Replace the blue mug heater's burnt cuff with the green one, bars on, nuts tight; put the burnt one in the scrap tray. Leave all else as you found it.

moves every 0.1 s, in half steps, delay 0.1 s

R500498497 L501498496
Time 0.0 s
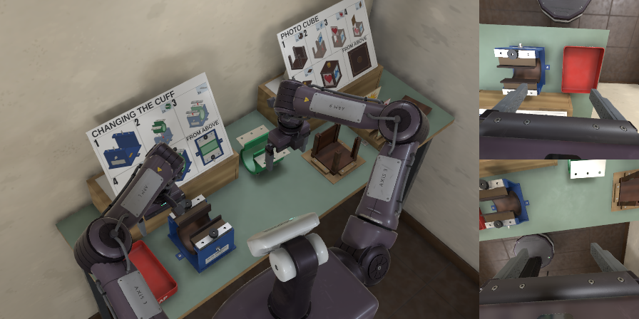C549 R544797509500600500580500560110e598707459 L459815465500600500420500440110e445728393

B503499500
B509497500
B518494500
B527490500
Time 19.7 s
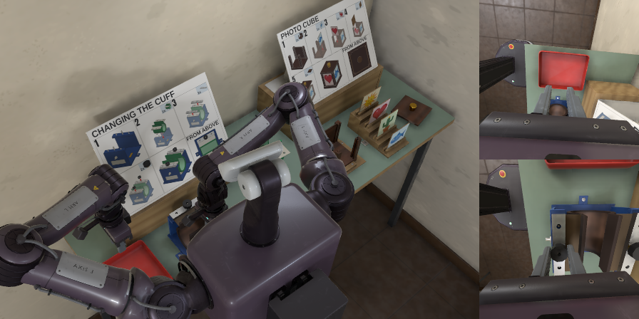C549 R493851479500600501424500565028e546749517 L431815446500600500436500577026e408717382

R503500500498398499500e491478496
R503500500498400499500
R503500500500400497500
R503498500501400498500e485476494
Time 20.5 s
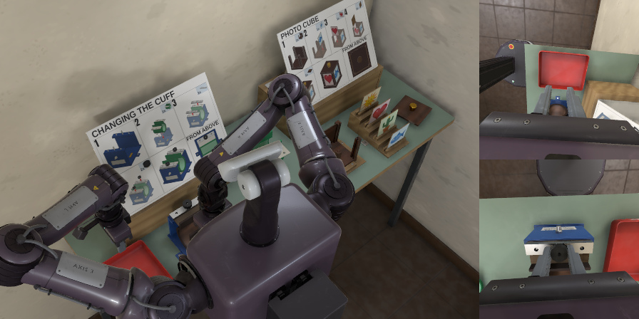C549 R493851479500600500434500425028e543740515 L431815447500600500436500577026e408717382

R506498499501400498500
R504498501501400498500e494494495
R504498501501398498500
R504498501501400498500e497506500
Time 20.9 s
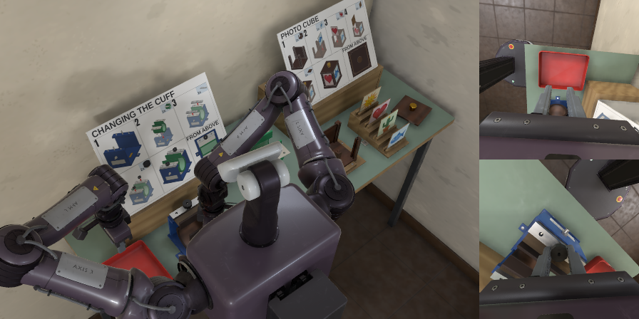C549 R493851479500600500504500400028e541736513 L431815446500600500436500577026e408717381

R504498501501400498500 L503498500
R504498501501400498500e497504500
R504498501501400498500e499506502
R504498501501400498500
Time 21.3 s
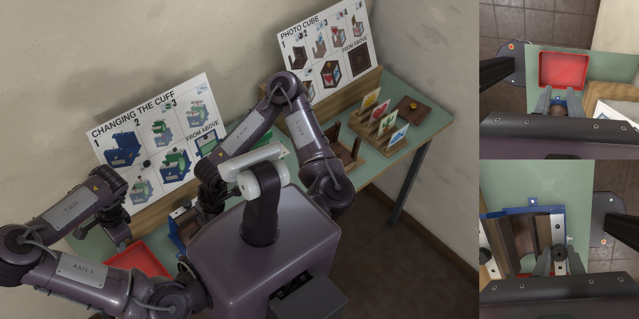C549 R493851479500600500573500432028e541736513 L431815446500600500436500577026e408717381

R504498501501398498500e494498498
R504498501501400498500
R504498501501400498500
R504498501501406498510
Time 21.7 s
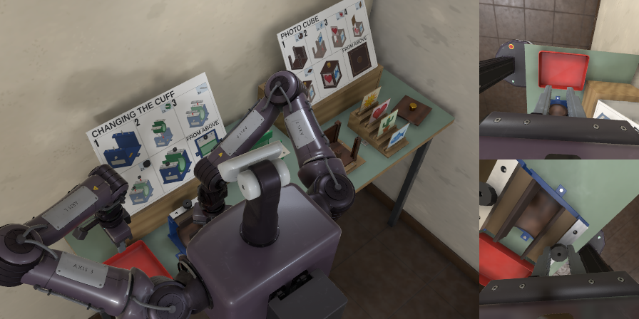C549 R493851479500600500600500502028e540735513 L431815446500600500436500577026e408717382

R503498502501442498508
hold
hold
hold
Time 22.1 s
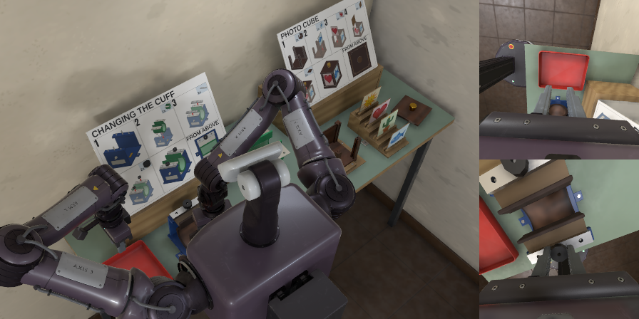C549 R493851479500600500593500537035e539732512 L431815446500600500436500577026e408717382

hold
hold
hold
hold
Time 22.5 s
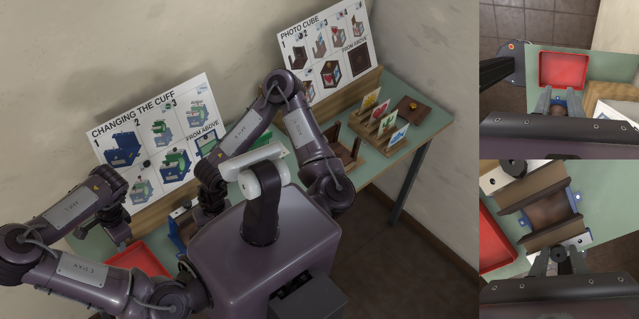C549 R493850479501600500593499536036e538732512 L431815447500600500436500577026e408717382

hold
R501500498502546501500
R502500497502592501500
R504500498499608502500
R503500500499608502500
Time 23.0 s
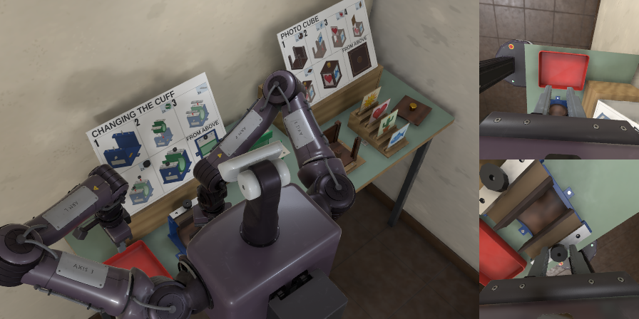C549 R493850479501600501600499502036e539735513 L431815446500600500436500577026e408717382

R503500500500608500500
R503498500502608501500
R501498498502608501500e506522505
R502500497500608500500
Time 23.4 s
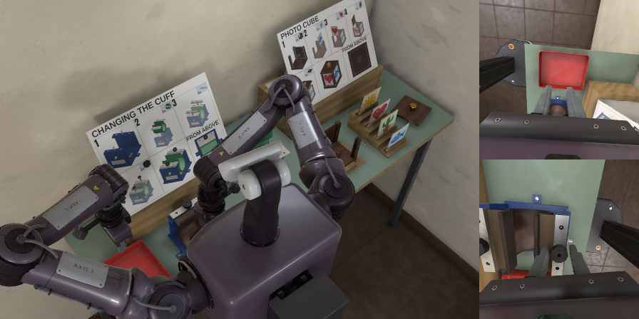C549 R493851479500600500576500435036e543742515 L431815447500600500436500577026e408717382

R503500500500610500500
R503500500502610501500
R503500500502608501500
R501500498500608500500e506520502
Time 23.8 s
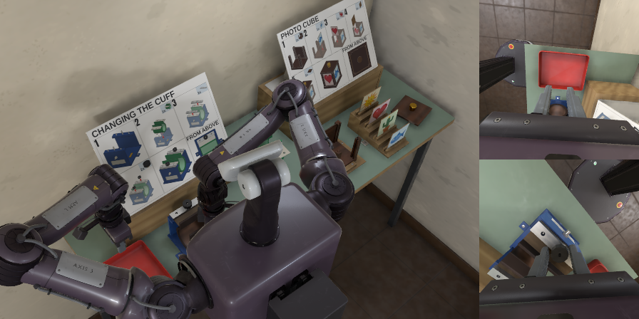C549 R493851479500600500492500400036e546747517 L431815447500600500436500577026e408716382

R501498498500608500500
R501498498502608501500
R502500497502610501500
R501500498500610500500e502514501
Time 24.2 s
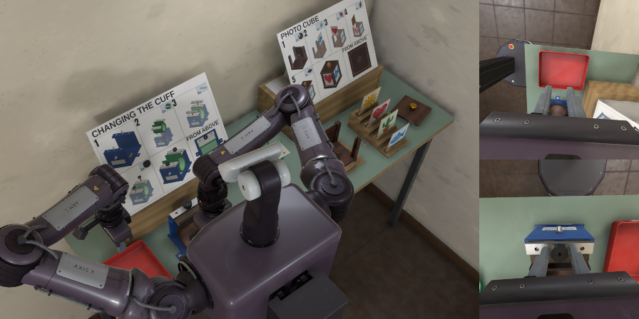C549 R493850479500600500428500431036e548752517 L431815447500600500436500577026e408717381

R503500500500608500500e494496498
R501498498500608500500e497496500
R501498498502608501500
R504500498500608500500e497498500
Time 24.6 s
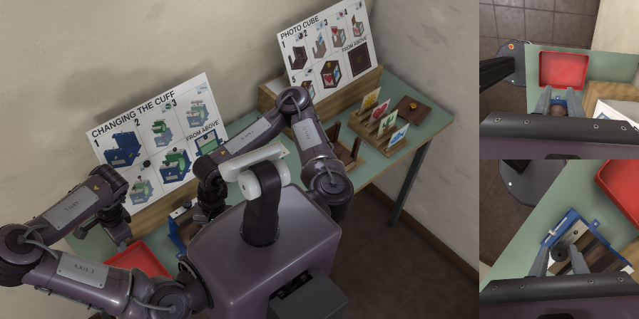C549 R493851479500600500402500518036e548753517 L431815447500600500436500577026e408717381

R502500497500608500500e496492499 Le499500504
R501498498502608501500
R503500500500610500500e499498502
R503500500500602500486
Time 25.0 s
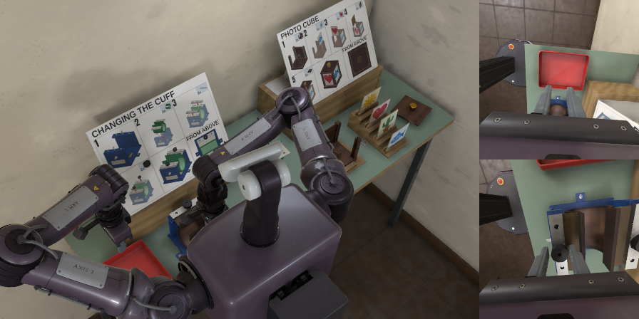C549 R493851479500600501448500585036e548754517 L431815447500600500436500577026e408717381

R501498498500562500500e499498502
R501498498500522500500
R501498498
R501498498500492500500
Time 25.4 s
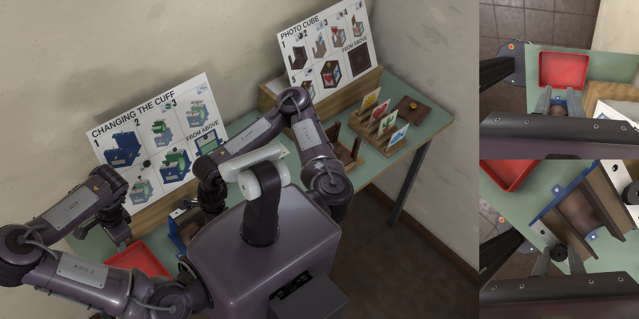C549 R493851479501600500494500600028e548753517 L431815447500600500436500577026e408717381

R501498498500456500500
R501498498500418500492
R501498498500402500500e490478497
R502498497500400500500
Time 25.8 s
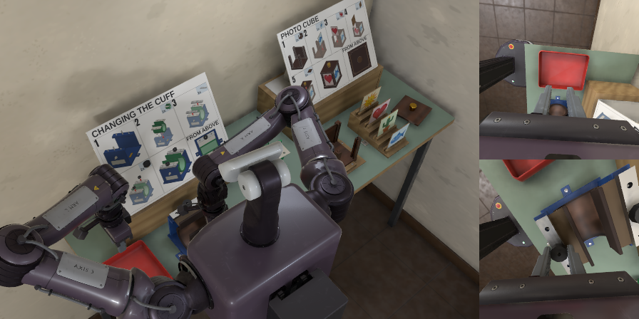C549 R493851479501600501462500593028e547752517 L431815447500600500436500577026e408717381

R502498497500400500500
R502498497498400499500
R502498497498398499500e491476496
R504498495498398499500
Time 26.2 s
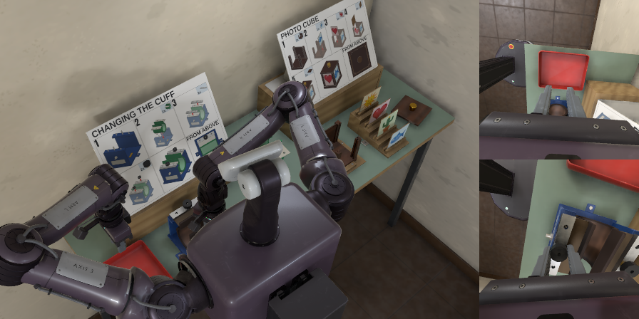C549 R493851479500600501409500541028e546748517 L431815447500600500436500577026e408717382

R504498495498400499500
R504498495500400497500e486476495
R504498495500398497500
R505498496500398497500
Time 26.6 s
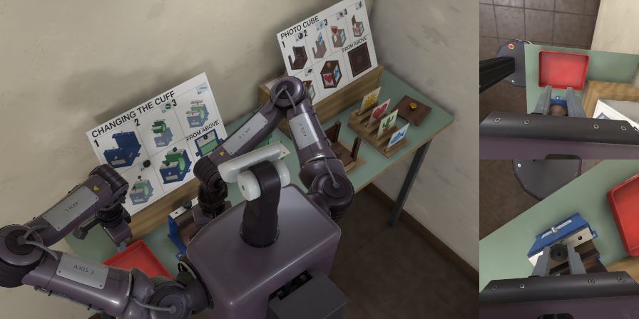C549 R493851479500600501403500474028e544742515 L431815447500600500436500577026e408717381

R505498496500400497500e484474491
R505498496500400497500
R505498496500400497500
R507498498501400498500e492496497
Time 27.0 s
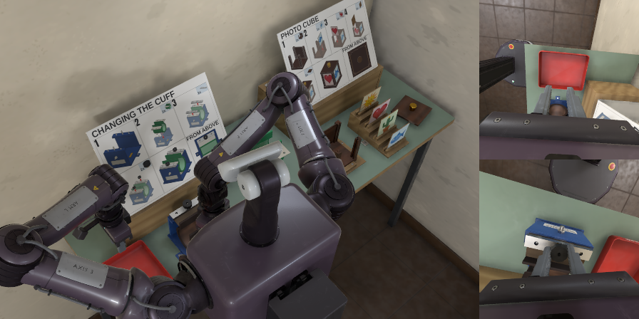C549 R492851479500600500458500409028e541737514 L431815447500600500436500577026e408717381

R507498498501398498500
R507498498501400498500e496506499
R507498498501400498500
R506498499501400498500e495494496
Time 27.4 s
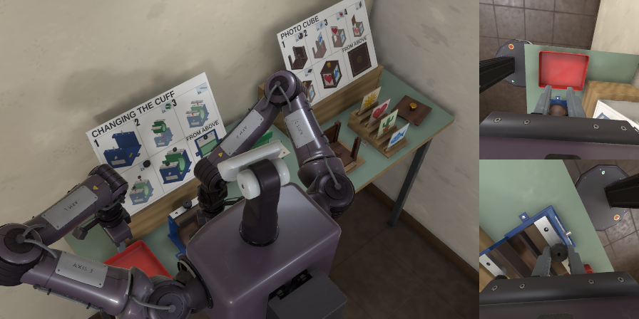C549 R492851479500600500533500406028e541736513 L431815447500600500436500577026e408717382

R506498499501398498500e500504500
R506498499501400498500
R506498499501400498500e499504502
R504498501501400498500
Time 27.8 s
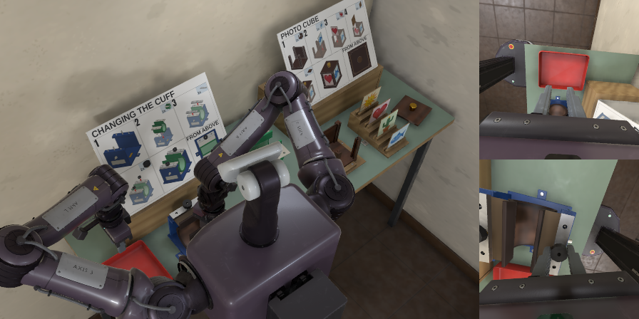C549 R493851479500600500590500456028e540735513 L431815446500600500436500577026e408717381

R504498501501400498500
R504498501501408498510
R504498501501442498508
hold
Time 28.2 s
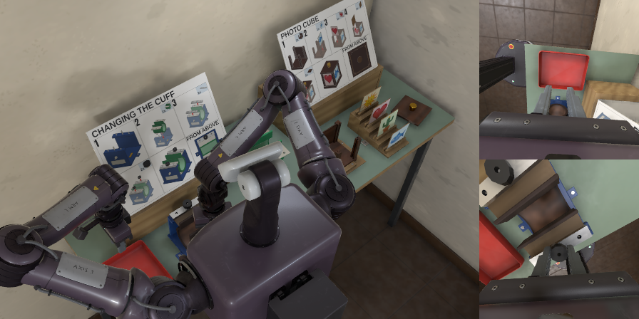C549 R493851478500600500596500529028e539733512 L431815446500600500436500577026e408717381

hold
hold
hold
hold
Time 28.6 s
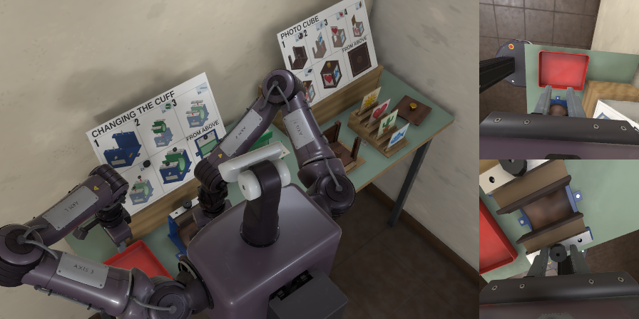C549 R493851479501600500593499537038e538732511 L431815447500600500436500577026e408717381

R501498498
hold
hold
hold
R503500500500546500500
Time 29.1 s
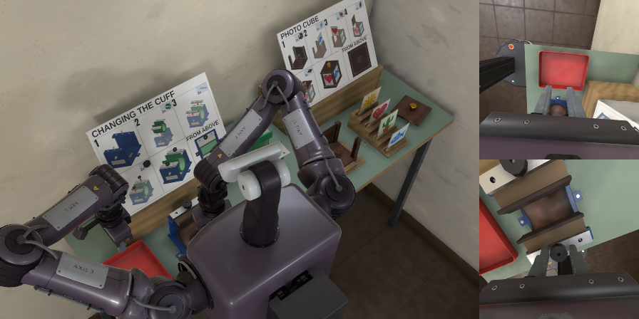C549 R493850479501600500593499536036e538732511 L431815447500600500436500577026e408717381

R501500498502592501500
R503500500502606501500
R502498501502608501500
R503498500500610500500
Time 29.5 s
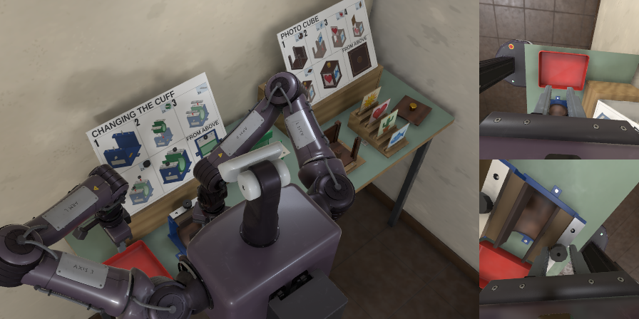C549 R493850479501600501596499472036e540737513 L431815447500600500436500577026e408717381

R504500498499610502500
R501500498502608501500e510522507
R501498498502608501500
R501498498502608501500
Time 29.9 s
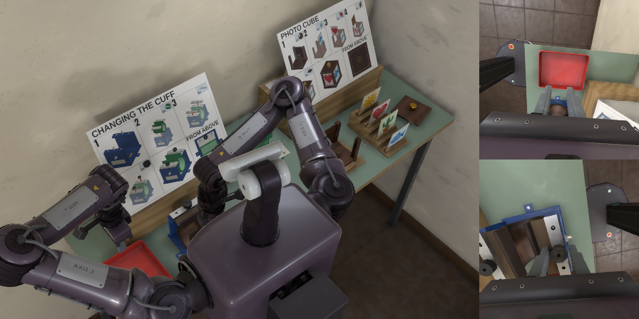C549 R493850479501600500543500410036e544743516 L431815447500600500436500577026e408717381

R503500500500610500500
R503500500500610500500
R503500500502608501500e506520502
R501500498502608501500
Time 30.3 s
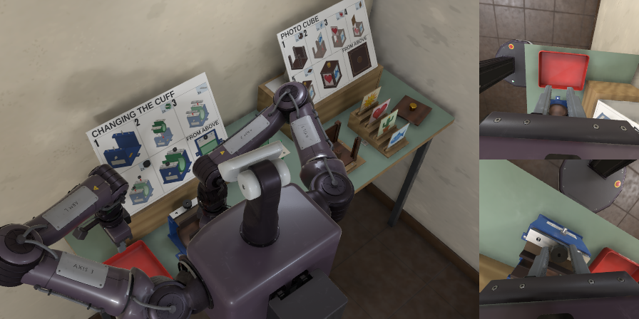C549 R493850479501600500461500408036e546749517 L431815447500600500436500577026e408717382

R501498498500608500500
R503498500500608500500e506518502
R501498498502608501500
R501500498502608501500e496500499
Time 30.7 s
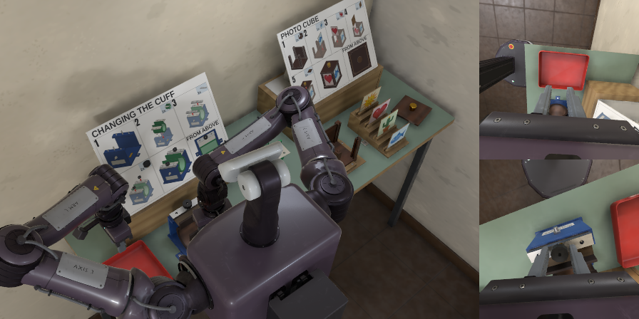C549 R493850479500600500406500467036e548753517 L431815447500600500436500577026e408717381

R501500498500610500500e497496500
R501498498500608500500
R503500500500608500500e497498500
R503500500500610500500e497492500
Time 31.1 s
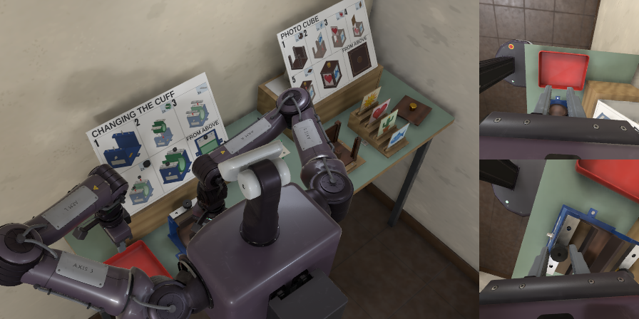C549 R493850479500600500412500548036e548754517 L431815447500600500436500577026e408717382

R501498498502608501500
R503498500502608501500e499498502
R504500498500602500486e496490499 Le500504503
R501498498500564500500
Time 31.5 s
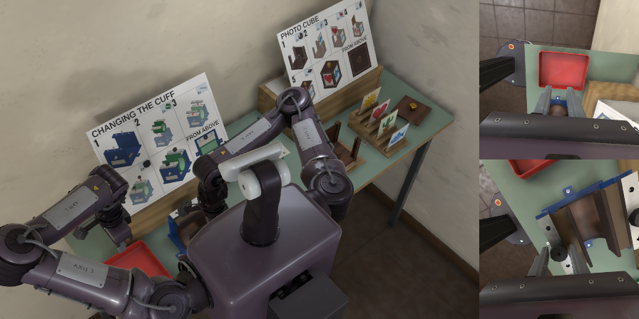C549 R493851479500600501476499597036e548753517 L431815447500600500436500577026e408717382

hold
hold
R503498500500492500500
R503498500500458500500
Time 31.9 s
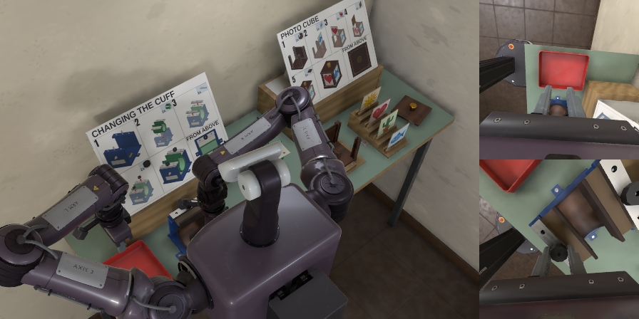C549 R493850479501600500494500600028e548753517 L431815447500600500436500577026e408717381

R503498500500420500500
R503498500500402500492e490476497
R503498500498400499500
R503498500498400499500
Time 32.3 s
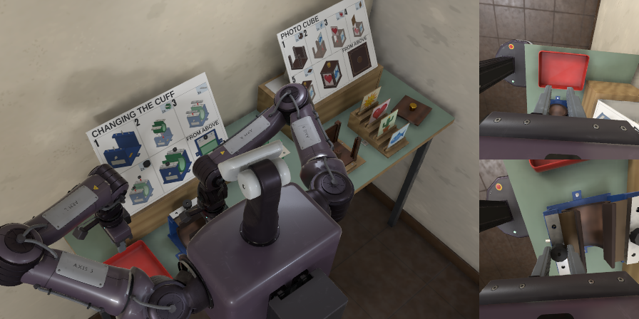C549 R493850479500600501438500578028e547750517 L431815447500600500436500577026e408717382

R503498500498400499500
R503498500498400499500e489478494
R504498498500400497500
R504498498501398498500
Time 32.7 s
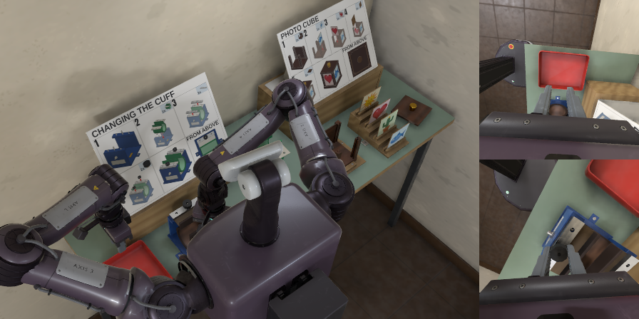C549 R493850479500600500402500522028e545746516 L431815447500600500436500577026e408717382

R504498498500398497500e483476492
R504498498500400497500
R504498498501400498500
R504498498501400498500e484476491
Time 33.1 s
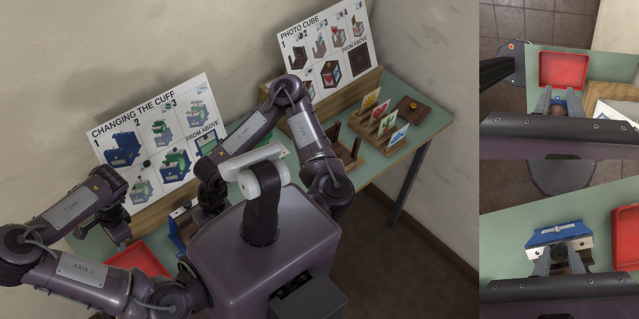C549 R493850479500600500420500440028e543741515 L431815447500600500436500577026e408717382

R504498498501400498500
R506498499501398498500
R506498499501398498500e494496498
R506498499501400498500
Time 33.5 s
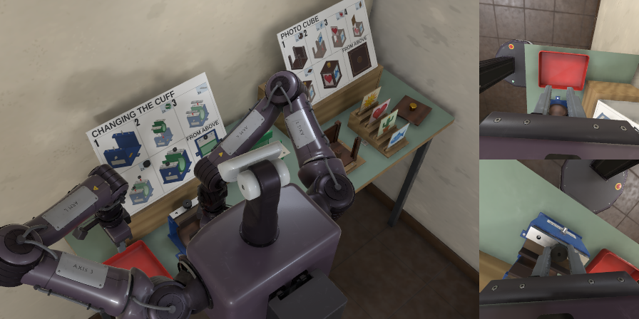C549 R493850479500600500486500401028e541736513 L431815446500600500436500577026e408717381

R506498499501400498500e494498498
R504498501501400498500e500500500
R504498501501400498500
R504498501501400498500e499506502
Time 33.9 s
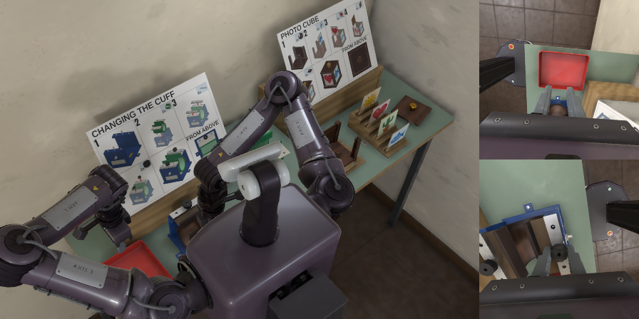C549 R493850479500600500559500419028e541736513 L431815446500600500436500577026e408717381

R504498501501400498500
R504498501501400498500e497504500
R504498501501400498500
R504498501501400498500
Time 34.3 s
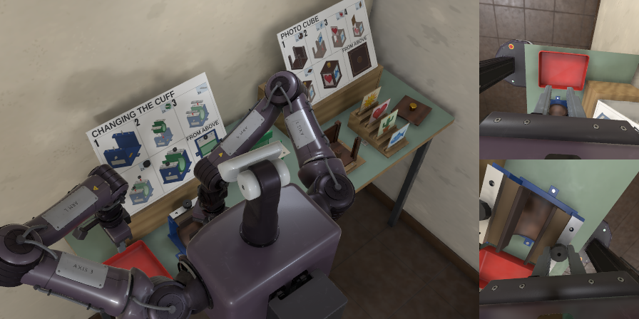C549 R493850479500600500599500483028e541736513 L431815446500600500436500577026e408717382

R504498501501406498510
R504498501501442498508
hold
R504498501501498498500
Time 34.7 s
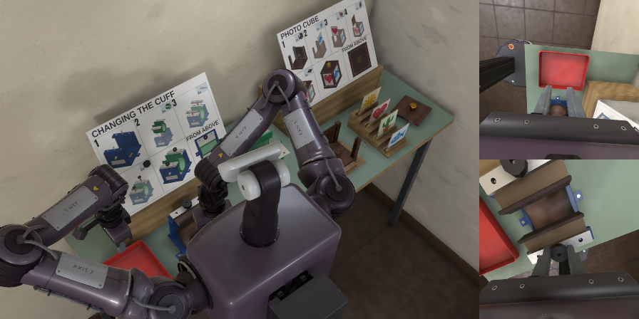C549 R493850479500600500593500536028e539732512 L431815446500600500436500577026e408717382

hold
R500498500
hold
hold
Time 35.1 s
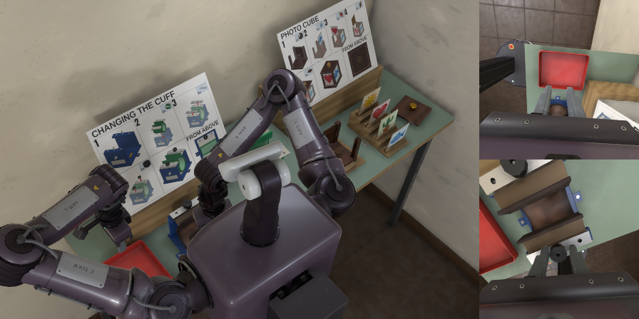C549 R493850479501600501593499537036e539732512 L431815447500600500436500577026e408717382

hold
R501500498500546500500
R501500498500592500500
R503500500502608501500
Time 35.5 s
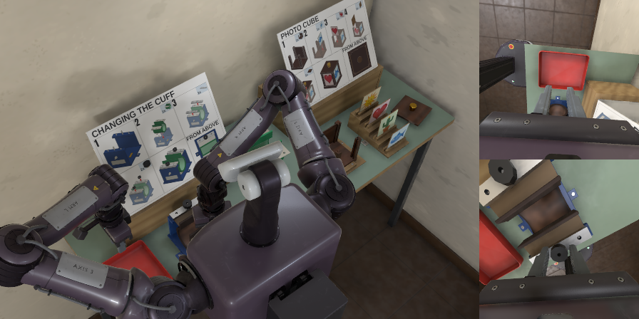C549 R493850479501600500599499513036e539733512 L431815446500600500436500577026e408717382

R503498500502610501500
R504498498500608503500
R503500500502608501500
R503500500500608500500e506522505
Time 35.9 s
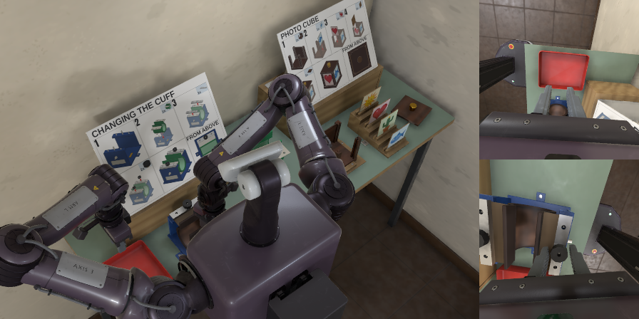C549 R493850479500600501576500435036e543740515 L431815447500600500436500577026e408717382

R501500498500610500500
R501500498502610501500
R501500498502608501500
R503498500502608501500
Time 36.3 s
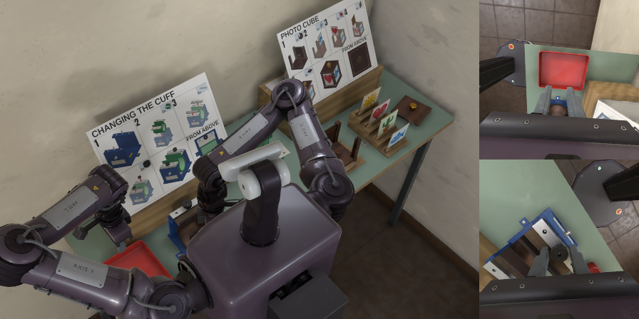C549 R493850479501600501502501400036e545745516 L431815447500600500436500577026e408717382

R503498500500608500500e506516502
R502500497500608500500
R501500498502610501500
R503500500502608501500
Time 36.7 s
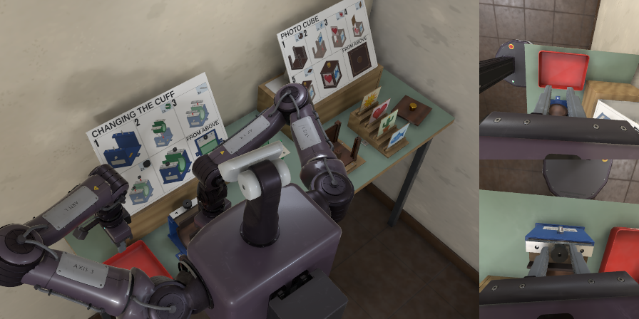C549 R493850479501600500427501431036e547750517 L431815447500600500436500577026e408717382

R503498500502608501500
R503500500500608500500e497498500
R501500498500608500500e494490501
R501498498502610501500
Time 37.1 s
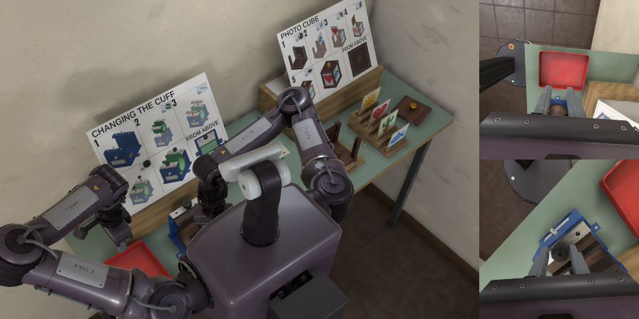C549 R493850479501600500400501508036e548753517 L431815447500600500436500577026e408717382

R501498498502610501500e497500500
R501500498500608500500e494492501
R501500498500608500500
R501500498500608500500e497500500
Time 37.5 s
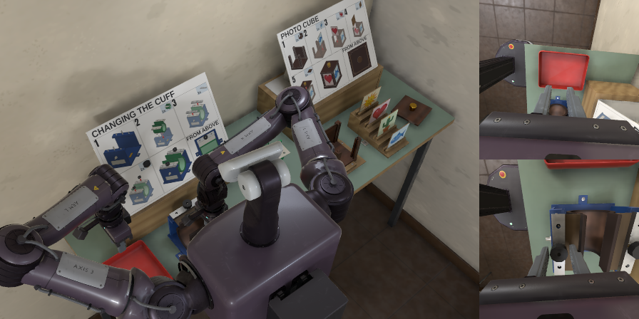C549 R493850479501600500431500573036e548753517 L431815447500600500436500577026e408717381

R503498500502602501486e496492499
R503498500502564501500
hold
hold
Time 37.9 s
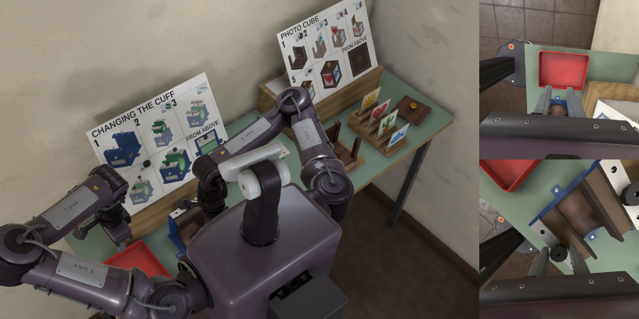C549 R493850479501600501494499600036e548753517 L431815447500600500436500577026e408717382

R501498498500492500500
R501498498500454500500
R501498498500414500500e491480498
R501498498498396499492
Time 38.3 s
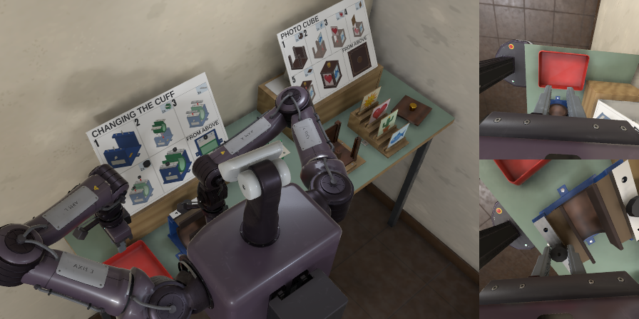C549 R493850479500600501470499595028e548753517 L431815447500600500436500577026e408717382

R501498498498392499500
R501498498498394499500e492478497
R501498498498394499500
R502496497498392499500
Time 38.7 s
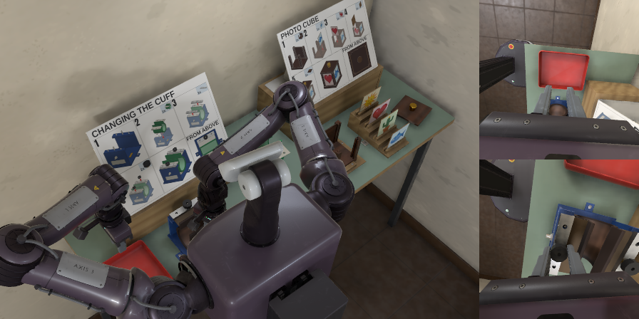C549 R493850479500600501415500552028e546748517 L431815447500600500436500577026e408717382

R504496498500392497500e486472495
R504496498500392497500
R504496498500394497500
R504496498501394498500e484472491
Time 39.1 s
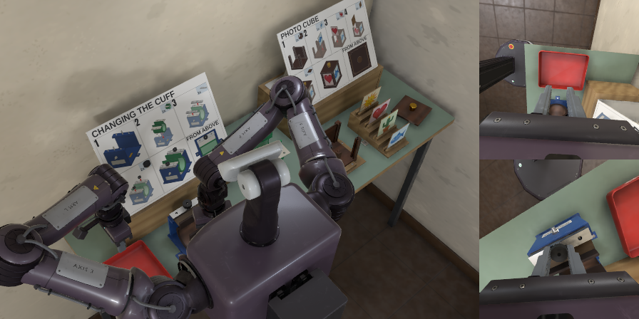C549 R493850479500600500407500463028e544742516 L431815447500600500436500577026e408717381

R504496498501392498500
R504496498501392498500
R506496499501392498500
R506496499501394498500e494486495
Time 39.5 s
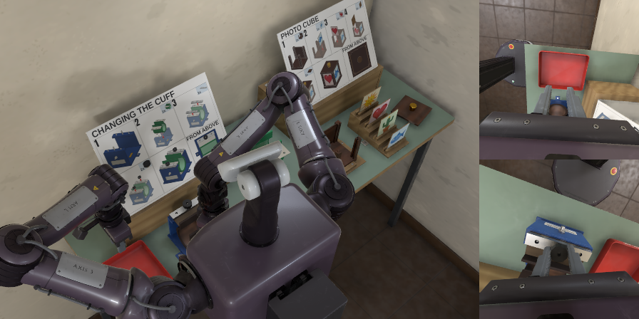C549 R493850479500600500464500407028e541737514 L431815447500600500436500577026e408717381

R506494499501394498500
R506494499501392498500e494500498
R506494499501392498500e499502502
R504494501501394498500e497496498
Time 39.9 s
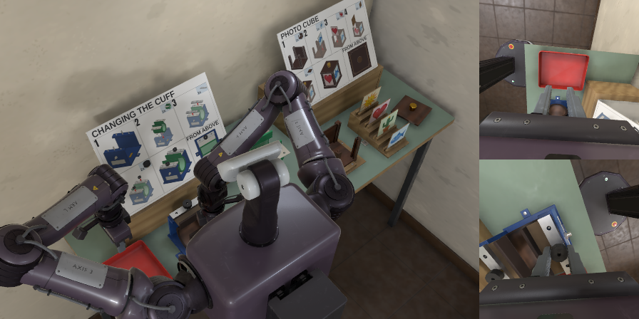C549 R493850479500600500545500410028e540735513 L431815447500600500436500577026e408717381

R504494501501394498500e500500500
R504494501501392498500
R504494501501392498500e500498500
R504494501501394498500
